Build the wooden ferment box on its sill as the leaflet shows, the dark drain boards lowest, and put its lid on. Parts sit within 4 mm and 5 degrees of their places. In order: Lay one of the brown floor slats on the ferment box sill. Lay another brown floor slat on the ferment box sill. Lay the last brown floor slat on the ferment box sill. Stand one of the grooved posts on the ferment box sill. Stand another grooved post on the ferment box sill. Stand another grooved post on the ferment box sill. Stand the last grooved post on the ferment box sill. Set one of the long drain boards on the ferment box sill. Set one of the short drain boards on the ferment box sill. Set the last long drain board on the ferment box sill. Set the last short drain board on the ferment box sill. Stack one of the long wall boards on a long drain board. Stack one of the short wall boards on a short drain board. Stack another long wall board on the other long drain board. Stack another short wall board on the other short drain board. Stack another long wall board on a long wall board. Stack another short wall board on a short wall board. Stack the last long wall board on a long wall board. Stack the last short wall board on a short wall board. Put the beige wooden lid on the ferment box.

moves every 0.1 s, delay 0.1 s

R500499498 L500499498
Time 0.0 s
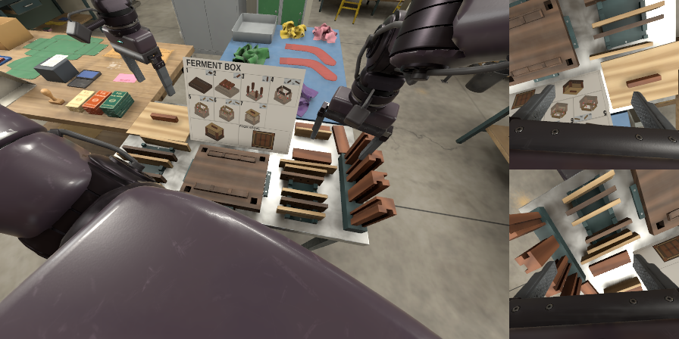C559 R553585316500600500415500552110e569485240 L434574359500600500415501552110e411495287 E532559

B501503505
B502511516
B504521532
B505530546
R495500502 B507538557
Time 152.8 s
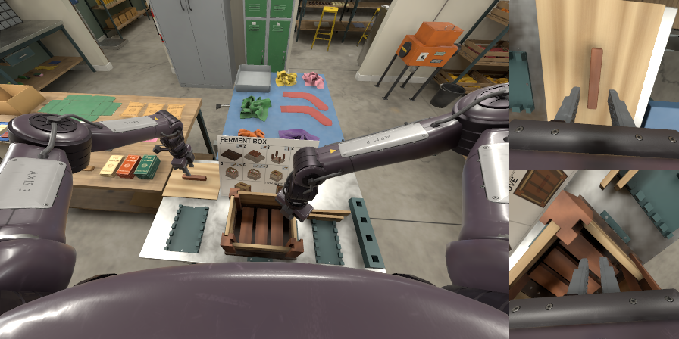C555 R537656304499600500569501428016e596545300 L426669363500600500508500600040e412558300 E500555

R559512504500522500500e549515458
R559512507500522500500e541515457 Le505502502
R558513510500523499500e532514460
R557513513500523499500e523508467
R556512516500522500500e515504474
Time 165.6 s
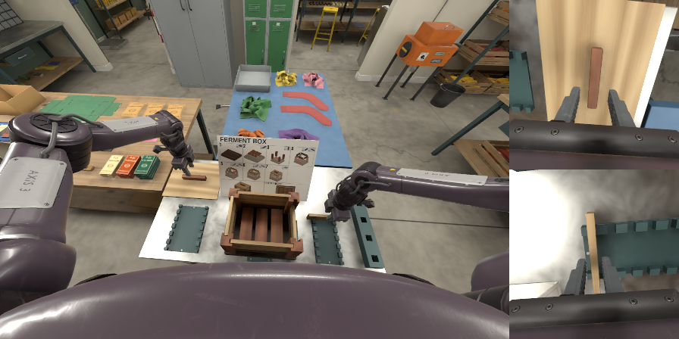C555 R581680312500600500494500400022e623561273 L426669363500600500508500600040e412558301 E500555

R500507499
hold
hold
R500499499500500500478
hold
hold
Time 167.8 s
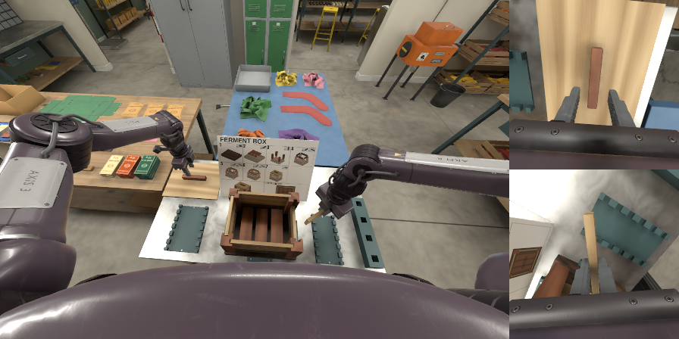C555 R566656308500600500555500416011e623552274 L426669363500600500508500600040e412558301 E500555

R475473492500471500500e488487516
R473475491500471500500e485486519
R472476491500471500500e486487518
R470479490500471501500e481489520
R470483489499472500500 L500500498
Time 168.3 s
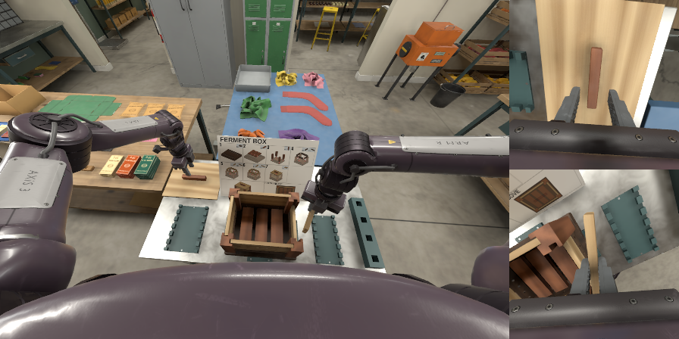C555 R551641303500600500591500459011e617545282 L426669363500600500508500600040e412558301 E500555

R473488491500476500500
R479494493500482500500
R487502495500489501500
R495509497
R500508498
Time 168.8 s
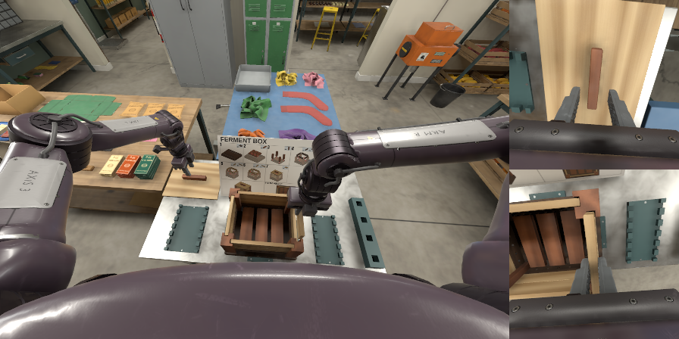C555 R540638300500600500600500493011e608542291 L426669363500600500508500600040e413558301 E500555

R501503499500500500500
hold
hold
hold
hold
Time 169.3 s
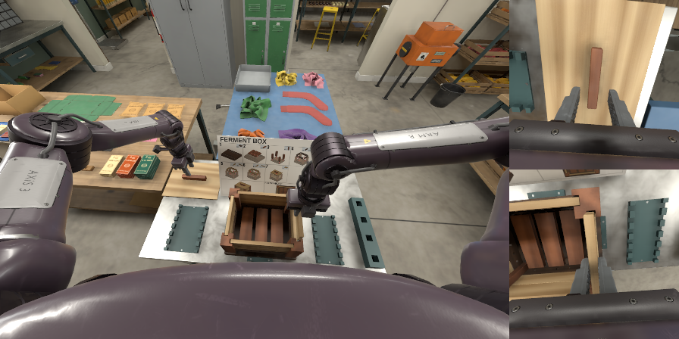C555 R540640300500600500600500493011e607543292 L426669363500600500508500600040e412558301 E500555

hold
R501499499
L500500498
R501502498 L501505498
R501506498 L501512499
R501512499 L501518499
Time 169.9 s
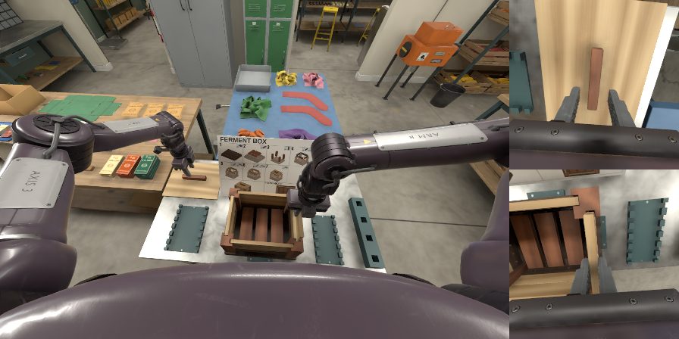C555 R540641300500600500600500493011e607544292 L426671363500600500508500600040e413559301 E500555

R500517499 L501521499500499500500e513524502
R500522498 L501523499
R500524499 L500523498
R501520499 L501519498
R501512499 L500514498
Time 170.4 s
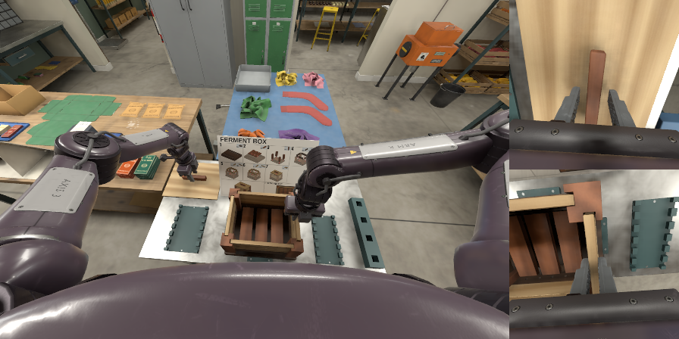C555 R540652300500600499600500493011e606550293 L427684363500600499507501600040e418569301 E500555

R500505498 L500506498
hold
L500499498
R500500499500500500510 L500499498500500500460
R500500499500500500508
hold
